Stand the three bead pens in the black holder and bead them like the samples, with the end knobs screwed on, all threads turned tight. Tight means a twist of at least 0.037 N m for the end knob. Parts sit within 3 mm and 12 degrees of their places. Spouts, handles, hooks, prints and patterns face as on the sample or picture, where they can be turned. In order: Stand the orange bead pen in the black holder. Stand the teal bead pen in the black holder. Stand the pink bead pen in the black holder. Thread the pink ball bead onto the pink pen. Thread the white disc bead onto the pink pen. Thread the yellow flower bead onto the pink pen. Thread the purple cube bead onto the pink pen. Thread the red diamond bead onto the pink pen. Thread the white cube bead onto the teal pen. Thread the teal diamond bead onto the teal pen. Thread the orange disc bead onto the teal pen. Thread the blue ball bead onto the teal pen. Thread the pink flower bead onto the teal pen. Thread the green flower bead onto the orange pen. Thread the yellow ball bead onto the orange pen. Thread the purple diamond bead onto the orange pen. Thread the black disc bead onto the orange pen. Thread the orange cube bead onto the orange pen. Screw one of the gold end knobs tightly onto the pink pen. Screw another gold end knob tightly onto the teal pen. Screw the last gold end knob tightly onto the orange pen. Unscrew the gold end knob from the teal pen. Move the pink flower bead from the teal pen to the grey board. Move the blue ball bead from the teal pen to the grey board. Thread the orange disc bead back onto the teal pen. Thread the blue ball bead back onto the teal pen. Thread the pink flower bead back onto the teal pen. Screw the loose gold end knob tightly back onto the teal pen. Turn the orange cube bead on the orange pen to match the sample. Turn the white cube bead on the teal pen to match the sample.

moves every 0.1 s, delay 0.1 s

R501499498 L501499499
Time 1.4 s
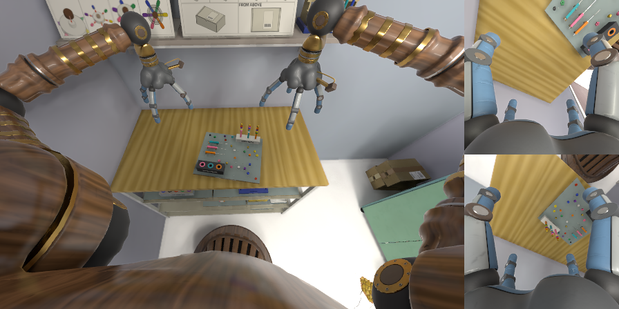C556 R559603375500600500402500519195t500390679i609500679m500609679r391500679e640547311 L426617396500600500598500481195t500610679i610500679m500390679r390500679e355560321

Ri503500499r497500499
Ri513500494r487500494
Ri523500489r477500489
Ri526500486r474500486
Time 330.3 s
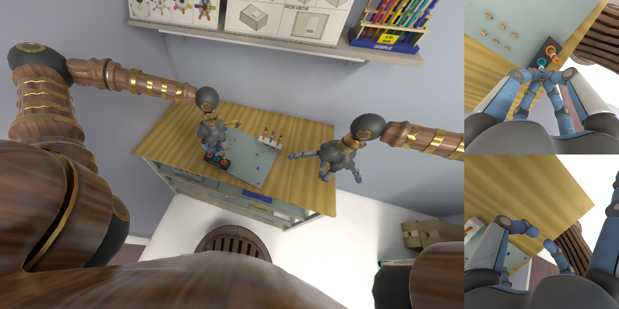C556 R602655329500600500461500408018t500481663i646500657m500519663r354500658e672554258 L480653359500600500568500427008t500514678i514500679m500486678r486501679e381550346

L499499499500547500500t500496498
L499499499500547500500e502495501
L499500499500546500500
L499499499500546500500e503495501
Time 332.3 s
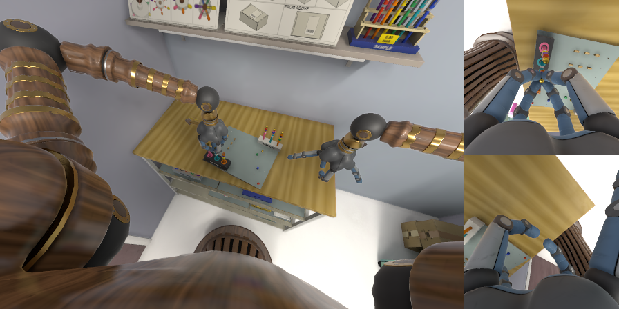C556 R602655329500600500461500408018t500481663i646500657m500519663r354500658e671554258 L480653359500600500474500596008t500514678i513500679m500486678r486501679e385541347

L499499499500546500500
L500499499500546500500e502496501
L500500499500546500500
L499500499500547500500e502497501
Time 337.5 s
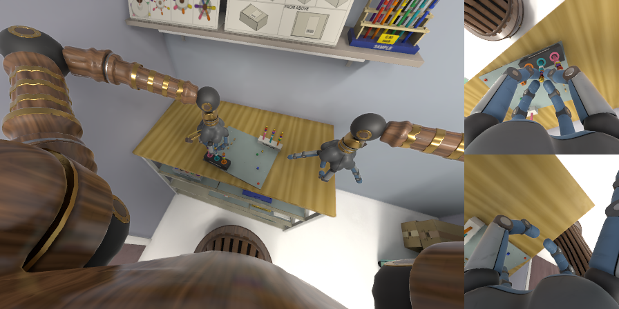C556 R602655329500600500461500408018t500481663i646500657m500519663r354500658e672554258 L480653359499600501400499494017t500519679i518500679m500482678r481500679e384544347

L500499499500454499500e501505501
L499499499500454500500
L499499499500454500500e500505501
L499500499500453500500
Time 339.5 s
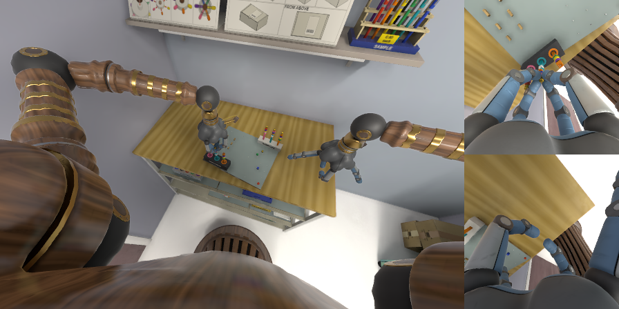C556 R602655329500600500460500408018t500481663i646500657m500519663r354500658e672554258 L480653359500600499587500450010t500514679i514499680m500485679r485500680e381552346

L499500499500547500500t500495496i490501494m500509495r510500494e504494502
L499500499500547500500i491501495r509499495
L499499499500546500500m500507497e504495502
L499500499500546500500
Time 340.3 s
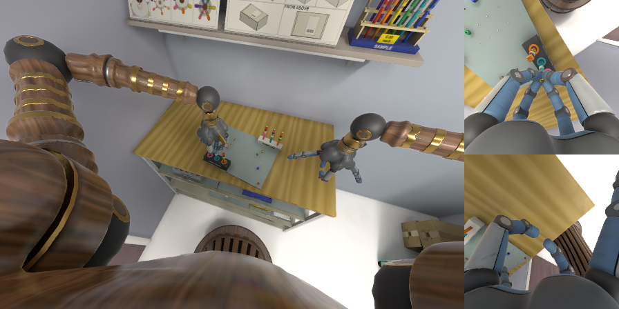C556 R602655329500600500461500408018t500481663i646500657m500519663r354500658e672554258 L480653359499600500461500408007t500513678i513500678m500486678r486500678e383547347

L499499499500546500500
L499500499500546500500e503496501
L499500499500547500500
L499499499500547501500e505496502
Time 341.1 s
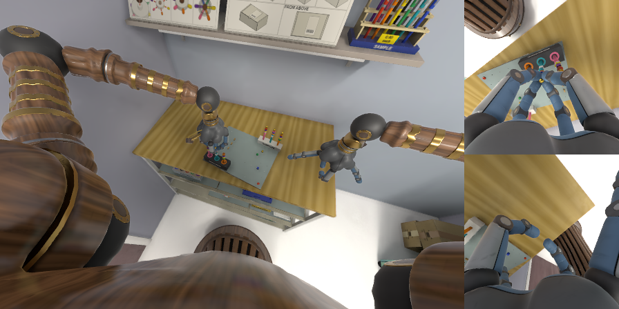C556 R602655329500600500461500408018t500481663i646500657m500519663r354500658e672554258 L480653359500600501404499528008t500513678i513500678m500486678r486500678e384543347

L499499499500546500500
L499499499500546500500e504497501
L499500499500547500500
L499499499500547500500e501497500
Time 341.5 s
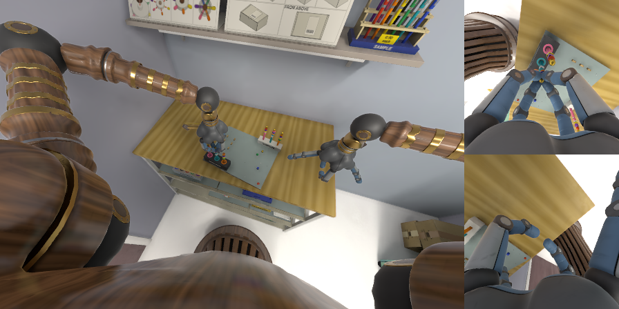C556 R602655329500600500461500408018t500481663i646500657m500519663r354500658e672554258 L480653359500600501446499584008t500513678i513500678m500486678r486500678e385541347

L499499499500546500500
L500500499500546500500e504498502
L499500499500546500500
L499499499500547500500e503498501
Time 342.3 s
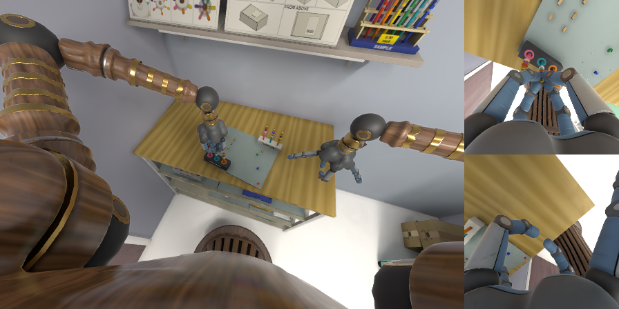C556 R602655329500600500461500408018t500481663i646500657m500519663r354500658e672554258 L480653359500600500576500565007t500513678i513497678m498486677r486502678e386538347

hold
Li492506496r507494496
L499500499500500500500
hold
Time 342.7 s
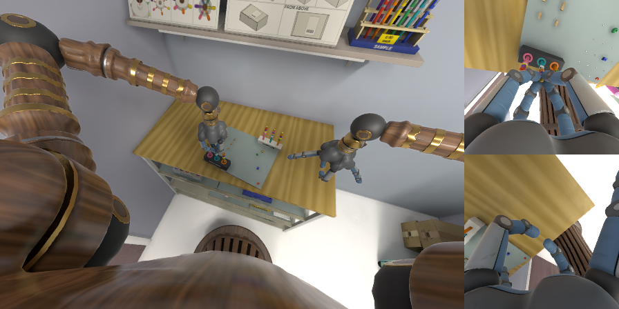C556 R602655329500600500461500408018t500481663i646500657m500519663r354500658e672554258 L480653359500600500581500558008t500514678i514499679m499486678r486500678e386538347

Li491505495m504506497
hold
Lr507499497
hold
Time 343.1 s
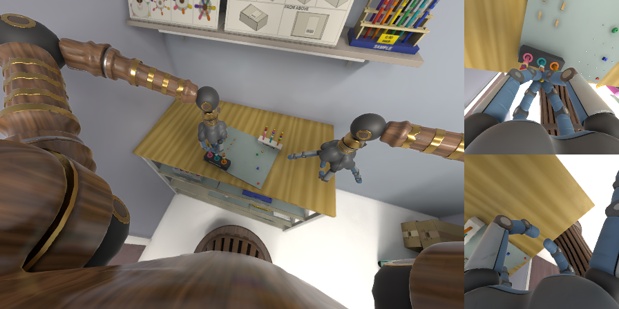C556 R602655329500600500461500408018t500481663i646500657m500519663r354500658e672554258 L480653359500600500581500558008t500514678i513501678m501486678r487498678e386538347

hold
Li491501495m502506496r507501496
hold
hold
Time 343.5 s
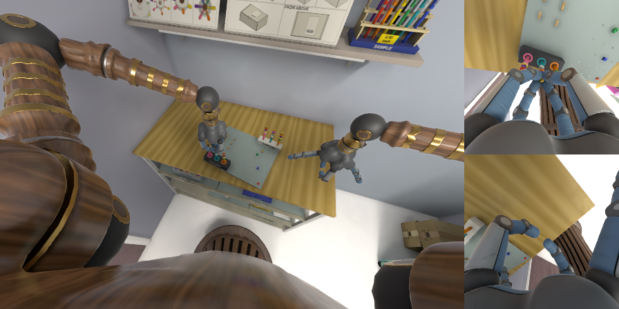C556 R602655329500600500460500408018t500481663i646500657m500519663r354500658e672554258 L480653359500600500581500558008t500514678i513501678m502486678r486499678e386538347

hold
Li491500496m500506497
hold
hold
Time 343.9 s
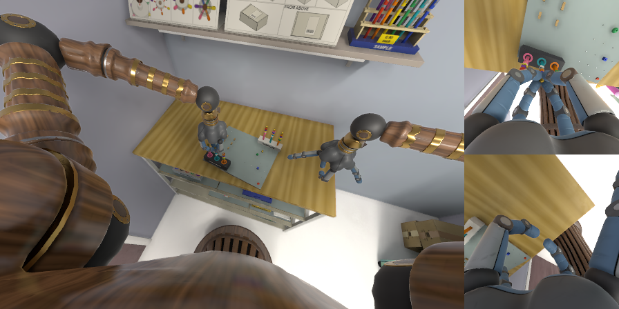C556 R602655329500600500461500408018t500481663i646500657m500519663r354500658e672554258 L480653359500600500581500558008t500514678i513501679m501486677r486499678e386538347

Li492500495m500506497r508501496
hold
hold
hold
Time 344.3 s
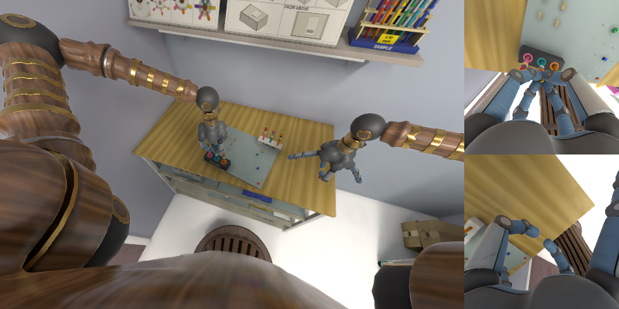C556 R602655329500600500461500408018t500481663i646500657m500519663r354500658e672554258 L480653359500600500581500558008t500514678i513501678m501486677r486499678e386538347

hold
Li492499496m499506497r508502496
hold
Lt500496498i494500497m500504498r506502497
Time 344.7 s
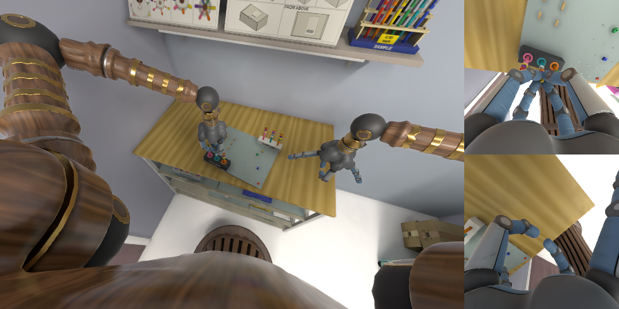C556 R602655329500600500461500408018t500481663i646500657m500519663r354500658e672554258 L480653359500600500581500558008t500514678i513500678m501486678r486500678e386538347

Lt500499499i498500499m500501499r502500499
Lt500501500i501500500m501499500r500499500
Lt500502500i502500500m501499500r499499500
Lt500502500i502500500m500498500r498500500
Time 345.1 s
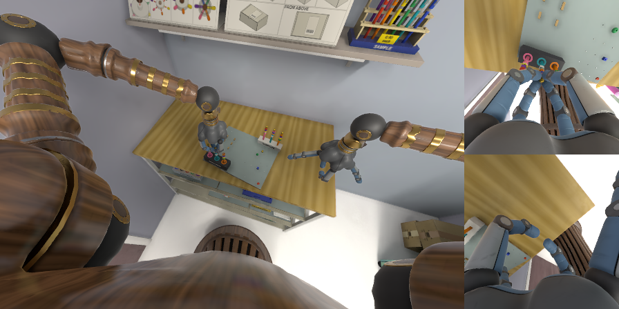C556 R602655329500600500461500408018t500481663i646500657m500519663r354500658e672554258 L480653359500600500581500558010t500515678i515500679m501485678r485499679e386538347

Lt500503500i502500500m500497500r497500500
Li502500500r497500500
Lt500502500i503500500r497500500
Li503500500
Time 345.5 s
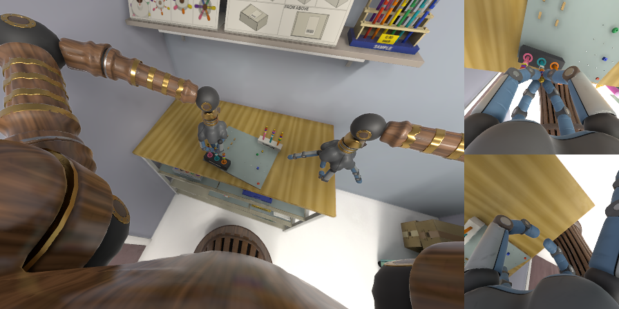C556 R602655329500600500460500408018t500481663i646500657m500519663r354500658e672554258 L480653359500600500581500558016t500518678i517500679m501482678r482499679e386538347

Lt500501500m499499501
Lm499499501
Lt500501501r499501500
Lm500499500
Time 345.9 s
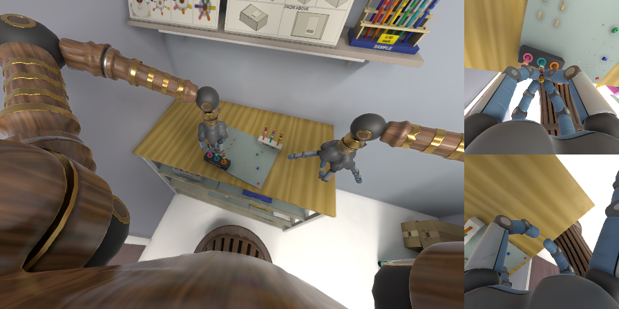C556 R602655329500600500461500408018t500481663i646500657m500519663r354500658e672554258 L480653359500600500581500558018t500519678i519500679m500481679r481499679e386538347

hold
hold
hold
hold
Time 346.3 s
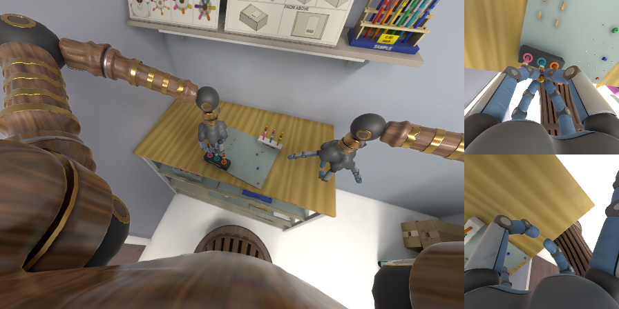C556 R602655329500600500461500408018t500481663i646500657m500519663r354500658e672554258 L480653359500600500581500558019t500519679i519500679m500481678r480500679e386538347

hold
hold
hold
hold
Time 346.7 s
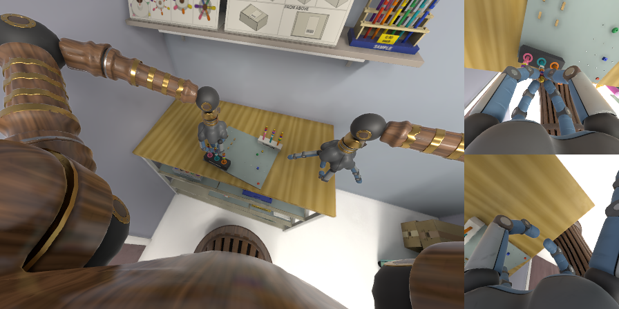C556 R602655329500600500461500408018t500481663i646500657m500519663r354500658e672554258 L480653359500600500581500558019t500519679i519500679m500481678r480500679e386538347

hold
hold
hold
hold
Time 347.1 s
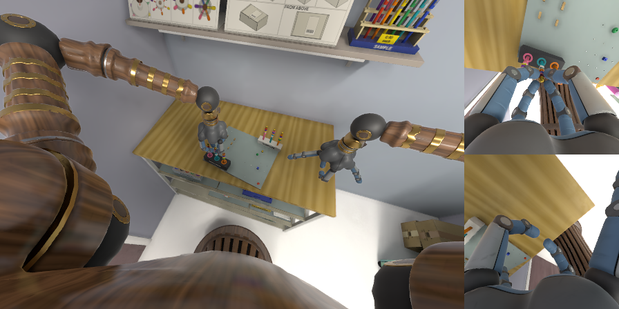C556 R602655329500600500461500408018t500481663i646500657m500519663r354500658e672554258 L480653359500600500581500558019t500519679i519500679m500481678r480500679e386538347

hold
hold
hold
hold
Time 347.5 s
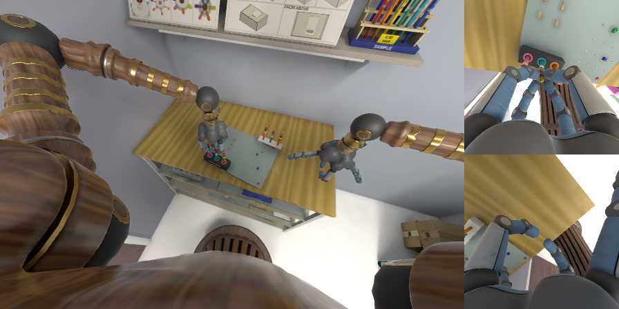C556 R602655329500600500461500408018t500481663i646500657m500519663r354500658e672554258 L480653359500600500581500558019t500519679i519500679m500481678r480500679e386538347

hold
hold
hold
L499499499500480500500e501500501
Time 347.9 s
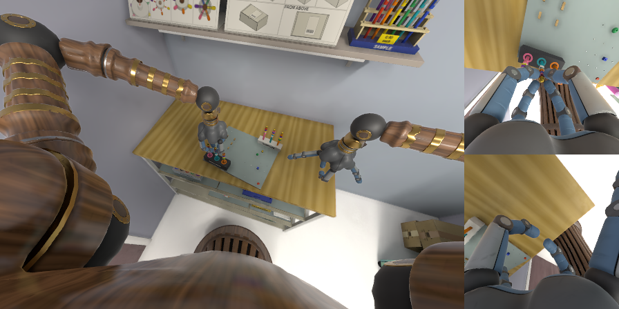C556 R602655329500600500461500408018t500481663i646500657m500519663r354500658e672554258 L480653359500600500581500558019t500519679i519500679m500481679r480500679e386538347

L499499499500460500500
L499499499500454500500e498503500
L499499499500454500500
L499499499500454500500e501504501
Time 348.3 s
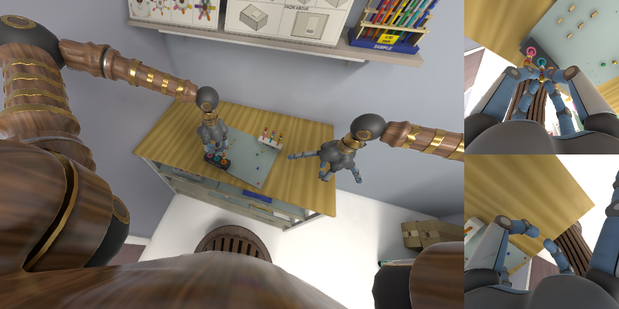C556 R602655329500600500461500408018t500481663i646500657m500519663r354500658e672554258 L480653359500600500528500596019t500519679i519500679m500481679r480500679e385539347

L499500499501454500500
L499500499501454500500e500504501
L499499499500454500500
L499499499500454500500e500504501
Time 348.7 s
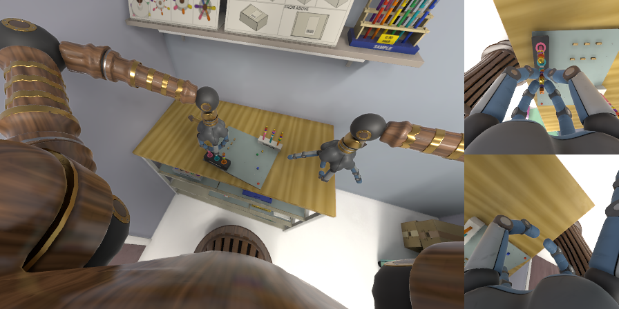C556 R602655329500600500460500408018t500481663i646500657m500519663r354500658e672554258 L480653359500600500458500591019t500519679i519500679m500481679r480500679e385541347

L499500499500454500500
L500499499500460500500e499503501
L499499499500470500500
L499500499500480500500t500494499i496500500m500504500r505500500
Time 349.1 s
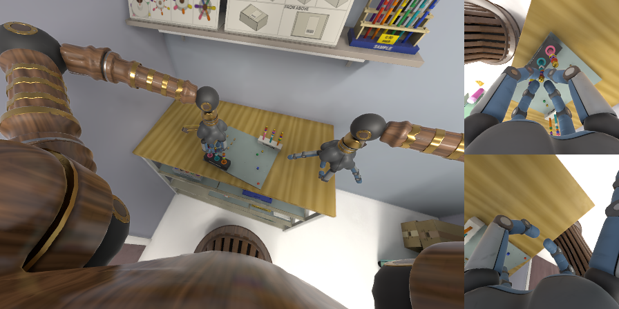C556 R602655329500600500461500408018t500481663i646500657m500519663r354500658e672554258 L480653359500600500414500551019t500519679i519500679m500481679r480500679e384542347

L499500499500489500500
L499499499500505500500t500495500i495500500m500504500e502498501
L500499499500527500500t500497500i495500500m500505500r505500500e502495501
L500500499500541500500t500500499i499500499m500501499r501500499
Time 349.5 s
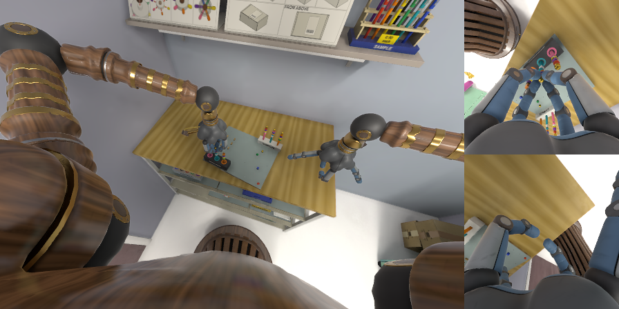C556 R602655329500600500460500408018t500481663i646500657m500519663r354500658e672554258 L480653359500600500419500559010t500514679i515500679m500484679r485500679e385541347

L499500499500545500500t500497498i495500497m500505497r505500497e502499501
L499500499500545500500t500494496i491500494m500509494r509499494
L499500499500545500500t500493496i489500494m500511494r511499494e502498501
L499500499500545500500i490501494
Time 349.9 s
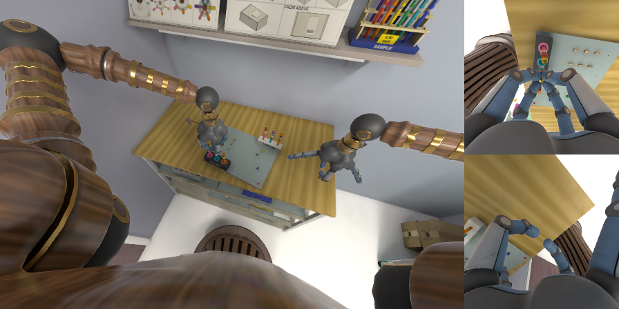C556 R602655329500600500460500408018t500481663i646500657m500519663r354500658e672554258 L480653359500600500476500597007t500513678i513499678m499486678r486502678e385540347

L499499499500545500500i491502495m503509495r510497495e502498501
L499499499500535500500i491504495
L499499499500516500500m505509495r509495495
hold
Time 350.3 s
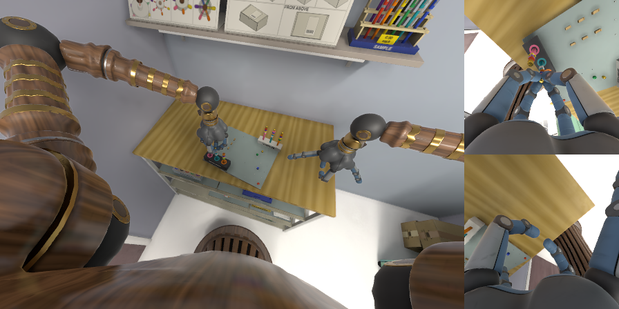C556 R602655329500600500460500408018t500481663i646500657m500519663r354500658e672554258 L480653359500600500525500597007t500512677i513498677m498486678r487503678e386539347

Li492506495m506509495r509493495
hold
hold
hold
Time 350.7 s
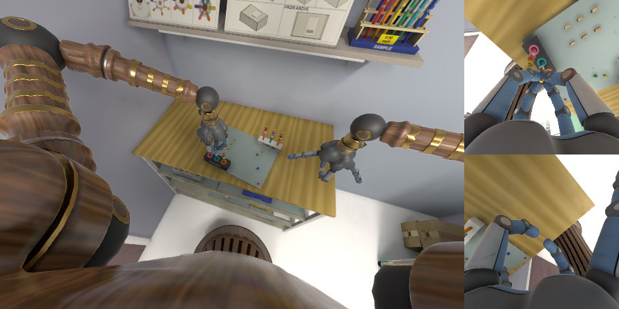C556 R602655329500600500460500408018t500481663i646500657m500519663r354500658e672554258 L480653359500600500525500597007t500512677i513499677m499486678r487502678e385540347

hold
L499500499
hold
hold
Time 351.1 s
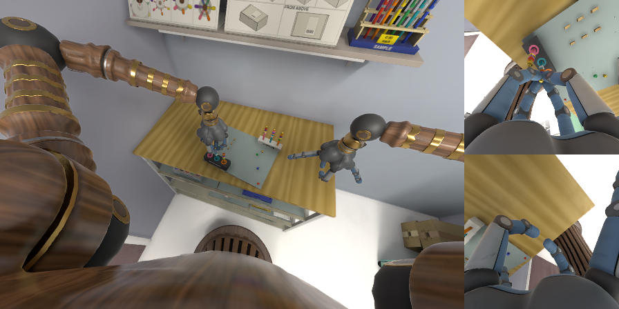C556 R602655329500600500461500408018t500481663i646500657m500519663r354500658e672554258 L480653359500600500525500597007t500512677i513502677m499486678r487501678e385540347

hold
Li491499496m505510495r509495495
hold
hold
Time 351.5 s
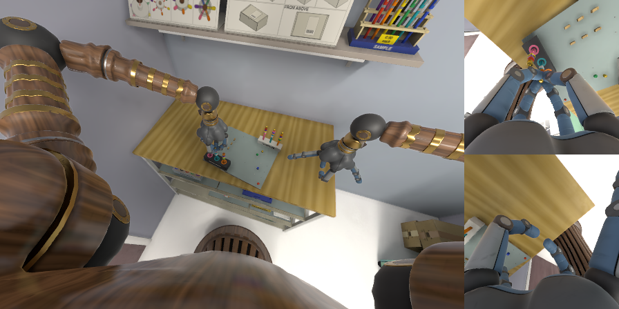C556 R602655329500600500461500408018t500481663i646500657m500519663r354500658e672554258 L480653359500600500525500597007t500512677i513503678m500485678r487500678e385540347

hold
Li491498495m505511494r509497495
hold
hold
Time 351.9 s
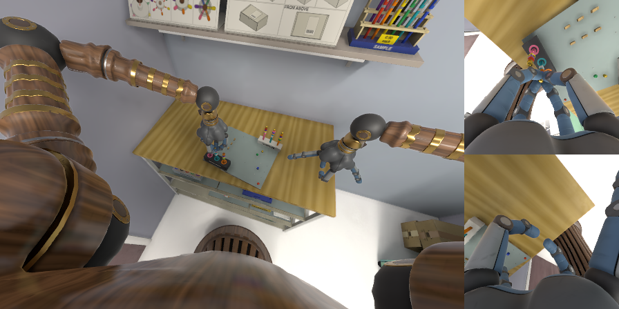C556 R602655329500600500461500408018t500481663i646500657m500519663r354500658e672554258 L480653359500600500525500597007t500512677i513503678m500485678r487500678e385540347

Lt500495498i491497495r508498495
hold
Lt500496498i492497495m504509495r507499496
Lt500499499i497499498m502504498r503499498
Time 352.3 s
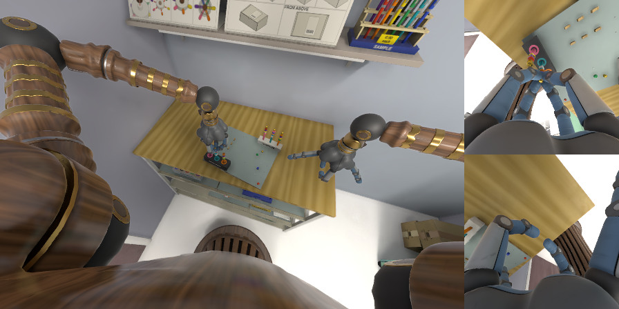C556 R602655329500600500461500408018t500481663i646500657m500519663r354500658e672554258 L480653359500600500525500597007t500512678i513502678m500485678r487500677e386540347

Lt500501500i500501500m500499500r499500500
Lt500501500i501500500
Lt500502500i502500500m500498500r498500500
Lt500502500i502500500m501498500r498499500
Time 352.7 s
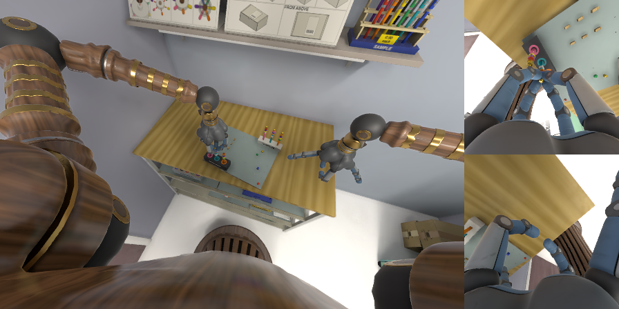C556 R602655329500600500461500408018t500481663i646500657m500519663r354500658e672554258 L480653359500600500525500597011t500514678i515502678m499483679r486500678e385540347

Lt500503500i502500500m501498500r497499500
hold
Lt500503500i502499500r497500500
Li502498501m500499500r498501501
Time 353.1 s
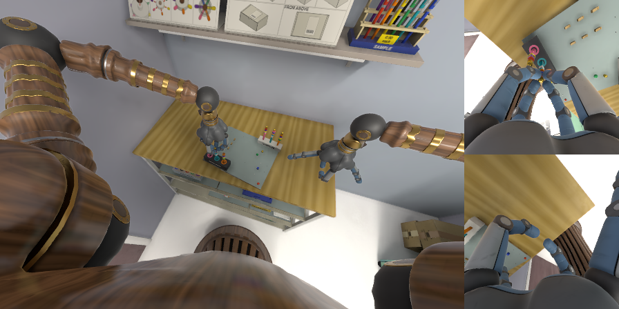C556 R602655329500600500461500408018t500481663i646500657m500519663r354500658e672554258 L480653359500600500525500597015t500517678i517502678m500482678r483499678e386540347

Lt500502501i502498501r498501501
hold
Lt500501501i501499500
hold
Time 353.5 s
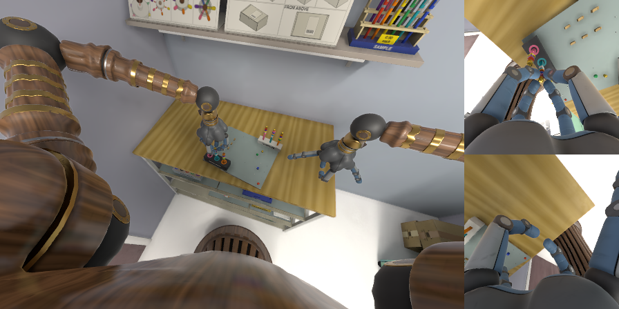C556 R602655329500600500461500408018t500481663i646500657m500519663r354500658e672554258 L480653359500600500525500597018t500519679i519500679m500481678r481500678e386540347

hold
Li501500500
hold
hold
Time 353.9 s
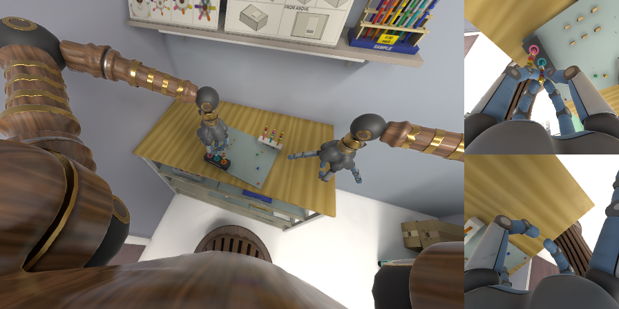C556 R602655329500600500461500408018t500481663i646500657m500519663r354500658e672554258 L480653359500600500525500597018t500519679i519500679m500481678r481500678e386540347

hold
hold
hold
hold
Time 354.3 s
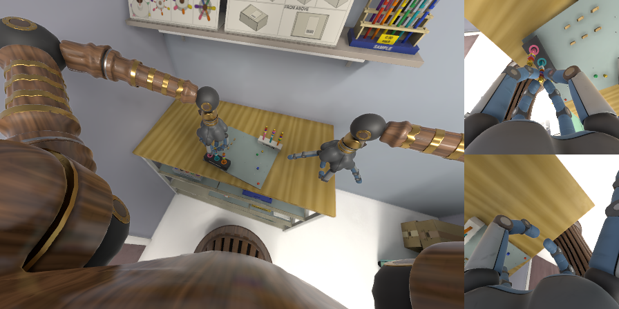C556 R602655329500600500460500408018t500481663i646500657m500519663r354500658e672554258 L480653359500600500525500597018t500519679i520500679m500481678r481500678e386540347

hold
hold
hold
hold
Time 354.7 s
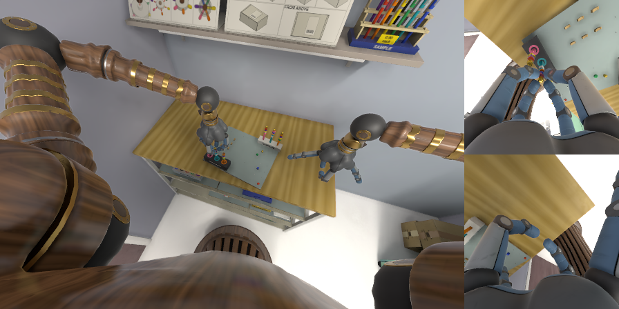C556 R602655329500600500461500408018t500481663i646500657m500519663r354500658e672554258 L480653359500600500525500597018t500519679i520500679m500481678r481500678e386540347

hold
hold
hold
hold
